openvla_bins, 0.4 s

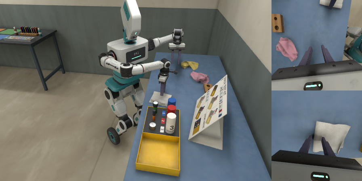R 218 15 1487, 1 82 57, -38 53 -76, 45. L 346 -244 1611, 1 89 45, -100 1 1, 42. Base. Camera 888, -1 -82 -57

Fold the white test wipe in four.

128 134 134 128 128 128 90 128 128 128 128 128 128 83 128 128 128
